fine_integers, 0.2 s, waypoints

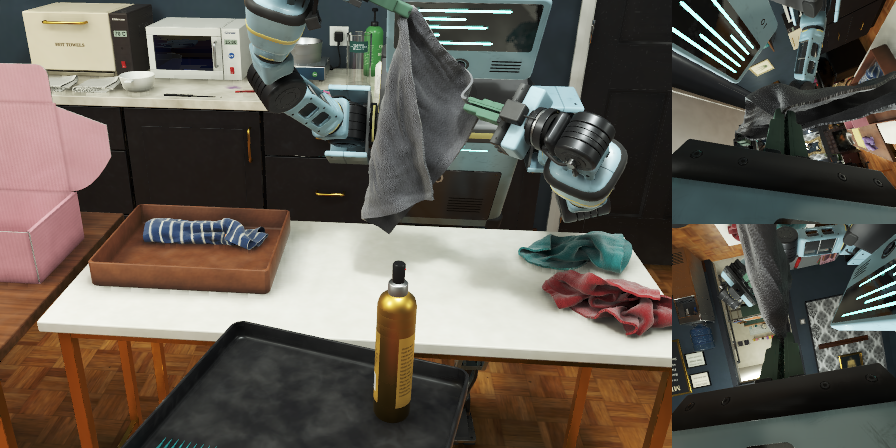R 506 -123 1329, -9 91 -40, -99 -10 -1, 4. L 524 6 1172, -64 -77 7, 42 -42 -80, 3. Base. Camera 1670 -120 1477, -90 -9 -43, -10 99 1
50559,-12306,132949,-15999,14323,10383,370,52364,587,117219,-13053,-16678,22669,259,0,0,0

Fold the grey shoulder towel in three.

50815,-12980,131457,-15942,14452,10261,385,52517,1557,117442,-14564,-17945,22299,323,10,-1,-2
